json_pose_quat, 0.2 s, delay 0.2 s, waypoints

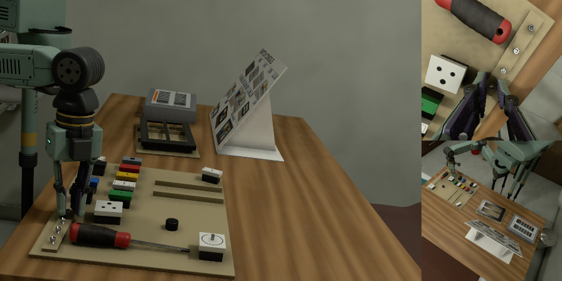R 524 -371 39, 0 0 -100, -68 -73 0, 16. Base. Camera 939 -1144 454, -21 93 -29, 95 26 14
{"arm": {"position": [0.524, -0.371, 0.039], "rotation": [0.000, 0.930, -0.367, 0.001], "gripper": 0.016}, "base": [0.000, 0.000, 0.000]}

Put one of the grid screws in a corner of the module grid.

{"arm": {"position": [0.524, -0.371, 0.037], "rotation": [0.000, 0.928, -0.372, -0.001]}}
